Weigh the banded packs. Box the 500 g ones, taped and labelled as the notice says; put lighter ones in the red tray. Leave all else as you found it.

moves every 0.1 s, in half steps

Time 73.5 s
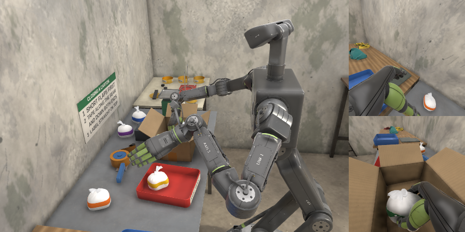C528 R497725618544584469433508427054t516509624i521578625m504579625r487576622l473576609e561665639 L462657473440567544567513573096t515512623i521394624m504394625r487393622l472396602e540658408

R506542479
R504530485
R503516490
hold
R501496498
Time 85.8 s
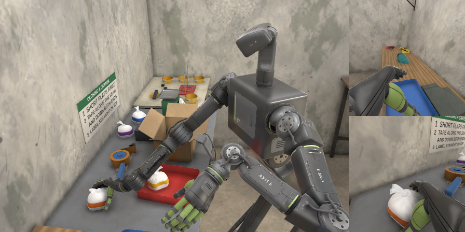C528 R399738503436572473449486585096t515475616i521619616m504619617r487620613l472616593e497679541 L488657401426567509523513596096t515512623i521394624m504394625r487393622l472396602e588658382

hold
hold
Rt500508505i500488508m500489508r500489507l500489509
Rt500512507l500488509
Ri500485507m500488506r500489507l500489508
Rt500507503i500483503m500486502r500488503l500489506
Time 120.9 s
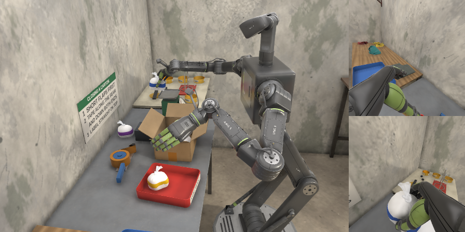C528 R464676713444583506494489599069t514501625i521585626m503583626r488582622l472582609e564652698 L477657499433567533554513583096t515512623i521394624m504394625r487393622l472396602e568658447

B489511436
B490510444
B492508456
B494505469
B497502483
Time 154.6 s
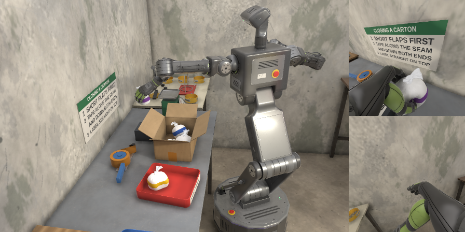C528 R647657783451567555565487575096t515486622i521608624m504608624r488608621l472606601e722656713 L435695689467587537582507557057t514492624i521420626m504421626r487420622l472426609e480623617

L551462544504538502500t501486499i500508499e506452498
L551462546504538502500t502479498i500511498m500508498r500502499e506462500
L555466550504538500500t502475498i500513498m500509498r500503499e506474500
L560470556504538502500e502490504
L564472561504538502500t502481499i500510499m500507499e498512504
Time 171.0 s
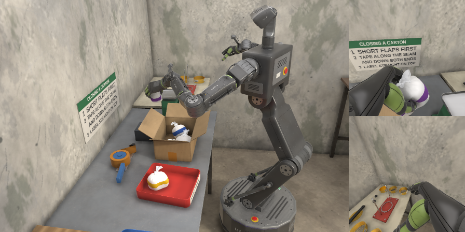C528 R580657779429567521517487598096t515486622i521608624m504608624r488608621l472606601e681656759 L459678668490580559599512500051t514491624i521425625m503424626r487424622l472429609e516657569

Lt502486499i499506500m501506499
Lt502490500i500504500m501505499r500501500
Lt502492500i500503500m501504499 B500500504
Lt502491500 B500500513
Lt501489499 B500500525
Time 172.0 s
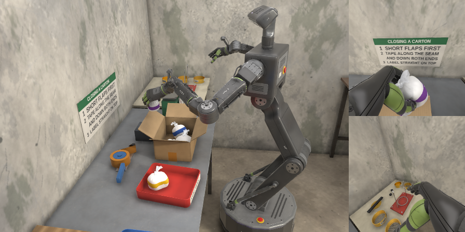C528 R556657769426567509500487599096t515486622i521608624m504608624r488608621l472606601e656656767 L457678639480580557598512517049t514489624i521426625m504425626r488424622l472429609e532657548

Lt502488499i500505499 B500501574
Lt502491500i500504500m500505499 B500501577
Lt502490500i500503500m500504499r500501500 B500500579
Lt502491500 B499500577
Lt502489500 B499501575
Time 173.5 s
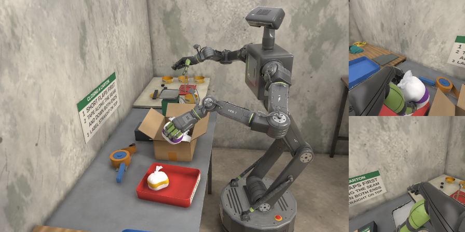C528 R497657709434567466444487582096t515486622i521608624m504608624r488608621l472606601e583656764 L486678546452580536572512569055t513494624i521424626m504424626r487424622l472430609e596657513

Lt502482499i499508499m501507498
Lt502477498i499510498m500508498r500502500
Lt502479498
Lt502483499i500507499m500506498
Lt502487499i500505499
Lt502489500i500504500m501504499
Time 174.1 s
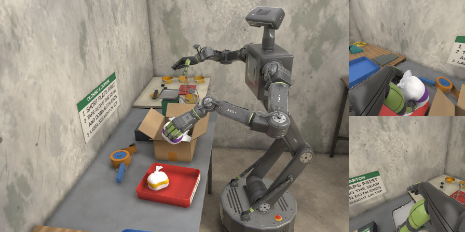C528 R497657709434567466444487582096t515486622i521608624m504608624r488608621l472606601e583656764 L486678546452580536572512569051t513491624i521425625m504425626r487424622l472430609e596657513

Lt502490500i500504500
Lt502490500i500504500
Lt502487500
Lt502483499i500508499m500506498
L507500490t502478498i500510498m500508498r501503499
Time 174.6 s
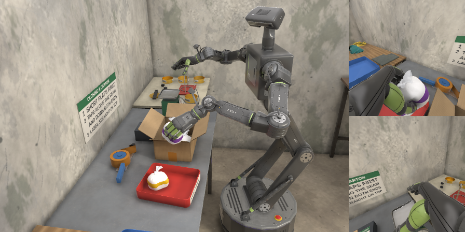C528 R497657709434567466444487582096t515486622i521608624m504608624r488608621l472606601e583656764 L486678546452580536572512569054t514493624i521424626m504424626r487424622l472430609e596657513

L517510470t502476498i500511498
L524526451500498500500t502480498i500509498m500507498
L531544438500494500500t502485499i500506499m500505499r500501500
L532562437500488500500t502488500i500505500
L529574444500486500500t502490500i500504500m500504499
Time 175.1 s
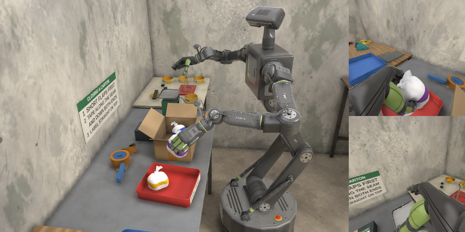C528 R497657709434567466444487582096t515486622i521608624m504608624r488608621l472606601e583656764 L493691531450580533567512573053t514492625i521424626m504425626r488424622l472430609e606653509

L523584455500486500500t502491500i500504500r500501500
L517590463499486502500t502488499
L513594472499486502500t502484499i500507499m500506498
L512596484500488500500t502478498i500510498m500507498r500502499
L509592492500492500500t502477498m500508498e499560529
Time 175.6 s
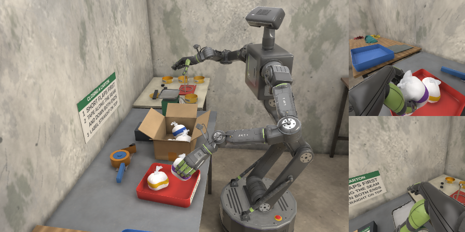C528 R497657709434567466444487582096t515486622i521608624m504608624r488608621l472606601e583656764 L496717523446580527559512580052t513492624i521425625m504425626r487424622l472430609e610664513

L505582496t502481499i499508499m501507499e497552528
L504570498t502486499i499506499m501506498r500501500e495546526
L503558500t502489500i500505500m500505499e494540525
L500546500t502490500i500504500m500504499e493532522
L502536501t502491500e494524518
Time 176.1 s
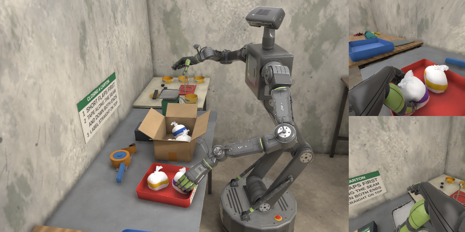C528 R497657709434567466444487582096t515486622i521608624m504608624r488608621l472606601e583656764 L496735522446580527558513580054t515493625i521423626m504424626r487424622l472430609e609676520

L504524501500498500500t501488499i500505499r500501500e496516512
L506514499t500484499i500507499m500506499e498508506
Lt500479498i500510498m500507498r500502500
hold
Lt500483499i499508499m500506499
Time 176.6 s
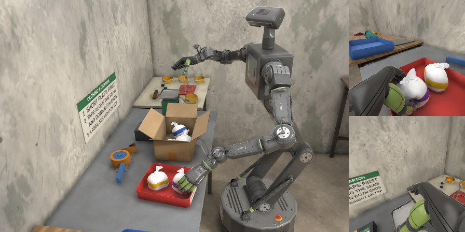C528 R497657710434567466444487582096t515486622i521608624m504608624r488608621l472606601e583656764 L496737523445580526558513581051t516490624i521424625m504425625r487424622l472430609e608677522

Lt499487499i499506499m500505499
L506506499t499490500i500505500m500504500r500501500
L506504499t499494501i500501501m500500501r500497501l500495501
Lt499506502i500487502m499486502r500484502l499481499
L505502496t498516500i499479500m499477501r500476501l498473496
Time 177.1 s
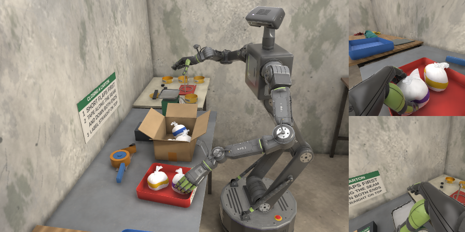C528 R497657710434567466444487582096t515486622i521608624m504608624r488608621l472606601e583656764 L496737523446580526558513581066t517496626i521414628m504416628r487415624l471418610e608678522

L505500496t498517498i499479498m500477499r500479499l499476494
Lt499516496i500484496m500482497r500484498l501484494
Lt500507498m500491498
Lt500502500l501496498
Li500497499
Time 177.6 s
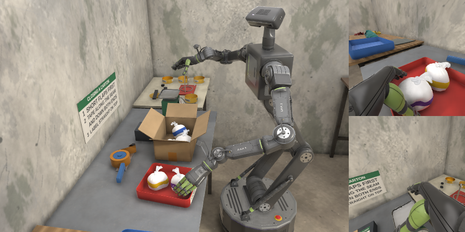C528 R497657709434567466444487582096t515486622i521608624m504608624r488608621l472606601e583656764 L496737522446580526557513581096t515513623i521398625m504394625r487394622l472396602e609677522

L500498503
hold
L500498503t500499500
hold
hold
hold
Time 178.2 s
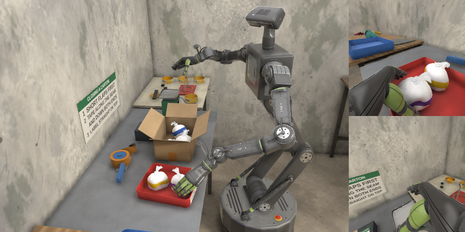C528 R497657709434567466444487582096t515486622i521608624m504608624r488608621l472606601e583656764 L496737523446580526558513581096t515511623i521397625m504394625r487394622l472396602e608678522

hold
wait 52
L502494501
L500470500
L501442498
L500416497
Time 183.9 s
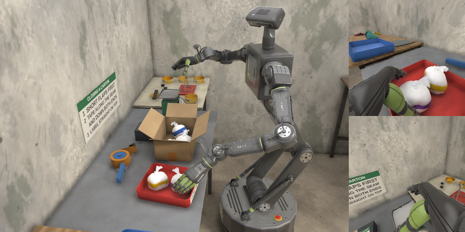C528 R497657709434567466444487582096t515486622i521608624m504608624r488608621l472606601e583656764 L496731522446580526557513581096t515511623i521397625m504394625r487394622l472396602e609674519

L501404498
L503396500e501430461
L504398501e501428466
L505396504
L504396505
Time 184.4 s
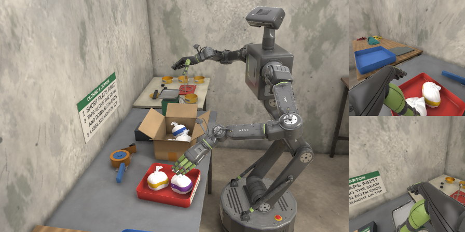C528 R497657709434567466444487582096t515486622i521608624m504608624r488608621l472606601e583656764 L496708522446580526557513581096t515512623i521397625m504394625r487394622l472396602e610657510

L502400504
L502408504
L502444504
L502480501
L502498501
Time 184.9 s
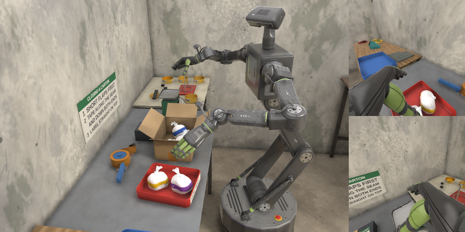C528 R497657709434567466444487582096t515486622i521608624m504608624r488608621l472606601e583656764 L496687523446580526557513581096t515512623i521397625m504394625r487394622l472396602e610648508

hold
hold
hold
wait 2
Le500512503
Le504534508
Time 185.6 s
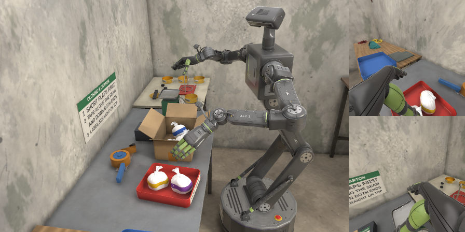C528 R497657709434567466444487582096t515486622i521608624m504608624r488608621l472606601e583656764 L496687523446580526558513581096t515512623i521397625m504394625r487394622l472396602e610648508

L500498503e503548512
Le501558518
L502496501e502566524
Le499568529
Le495570534
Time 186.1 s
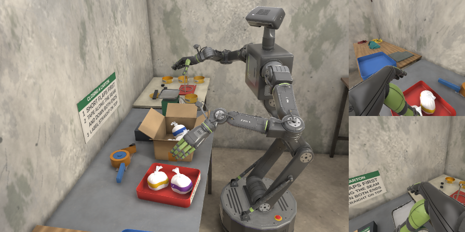C528 R497657709434567466444487582096t515486622i521608624m504608624r488608621l472606601e583656764 L496687523446580526557512581096t515512623i521397625m504394625r487394622l472396602e611664513

Le493568537
L503500502e494544525
Le497516510
hold
hold
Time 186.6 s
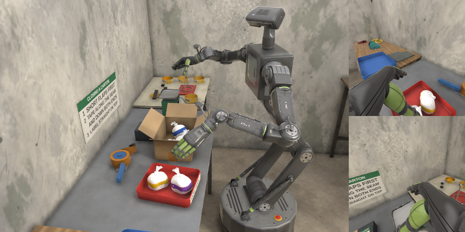C528 R497657709434567466444487582096t515486622i521608624m504608624r488608621l472606601e583656764 L496687523446580526557513581096t515512623i521397625m504394625r487394622l472396602e610673518

hold
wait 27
R481510481t500493496i500509494m500509494r500509495l501505496 L500498507500502500500t500490502i500504501m500505500r500504500l500503502
R460522463t500484491i500516489m500513491r500512492l500511491 L498500516502504501500
R442524447502496497500t502484491l500510492 L496504519500504503500t500491501i500503500m500505500r500504500l501503502
R440516443505492494500t500490493m500509494r500508494 L496504519500504503500t500495500m500505500r500504500l501504502
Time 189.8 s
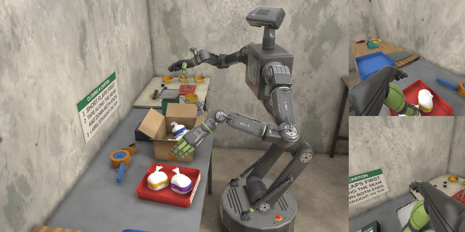C528 R489660702435568466443487581096t516473616i521621615m504619617r488619614l472614595e574663757 L495688525446579527559513580086t515502625i521404627m504399625r487398622l472399604e609674519

R464504454508486489500t499496497r500506496l499505496 L497502520502504501500t500497500m500505500r500504500l500504502
R494496471511478481500t499499499l499504496 L499500519502506504500t500496500i501495498m500505500r500504500l500504502
R512492484513472480500 L501502518504508505500t500495500i501491498m500505500r500504500l500504502
R517490487511472481500l499503497 L500504517504510505500m500505500r500504500l500505502
R516490489511472481500e491472508 L498504516502512507500t500496500i500493498m500505500r500504500
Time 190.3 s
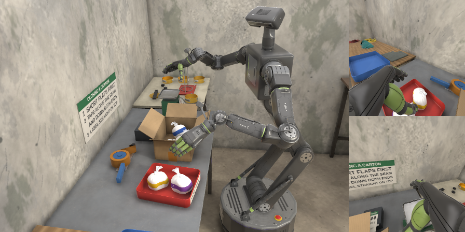C528 R487661693454580462426489567096t515469612i521624613m504624613r488625610l471620590e566661752 L494689530445577533563513576078t515496625i521400626m504407625r487404622l472406608e610676520

R513490492510470483500e496470512 L497506515502512507500t500496500m500505500r500504500l500504501
R513488492509468484500 L497506515504512505500t500496500m500505500r500504500l500507501
R513488492509468484500 L498506513504512505500t500496500m500505500r500504500l500507501
R513490492508466486500 L499506512502512507500t500497500m500505500r500504500l500506500
R513490492507466488500 L500506510502510507500t500497500m500505500r500504500l500505500
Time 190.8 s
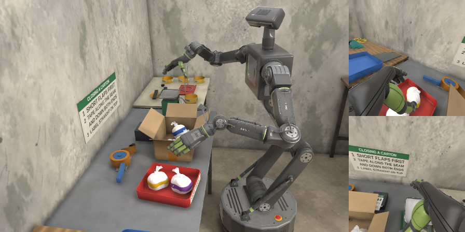C528 R491659691479589460409497541096t515469612i521624613m504624613r488625610l471621589e565655754 L493691534445573541571515569070t515491625i521397625m504415625r487411622l472416609e611676520

R514490491506466489500 L500506510504510505500t500497500m500505500r500504500l500505500
R513492490504464491500 L498506509504512505500t500497500m500505500r500505500l500505500
R513494490502464491500 L498508509504512505500t500497500m500505500r500505500l500505500
R511494488500464493500 L497508508502512507500t500497500m500505500r500505500l500505500
R511496488500464497500 L498508509502512507500t500497500m500505500r500505500l500505500
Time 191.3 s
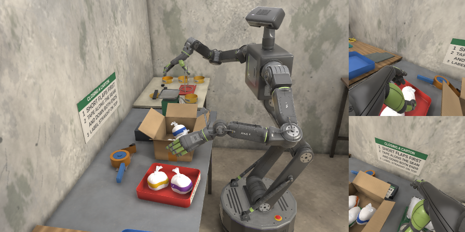C528 R494657687501592460400504508096t515469612i521624613m504624613r488625610l471621589e564652754 L492694537446568549577517562062t515486625i521397625m504422625r487418622l472424609e613674519

R511496488498464499500 L500506507504510505500t500497500m500505500r500505500l500505500
R511498488498464499500 L500508507504510505500t500497500m500505500r500505500l500505500
R509498484496464502500 L497508508504512505500t500497500m500505500r500505500l500505500
R508500486495464504500 L497508508502512507500t500497500m500505500r500505500l500505500
R508502486494464505500 L500508507502512507500t500496500m500505500r500506500l500505500
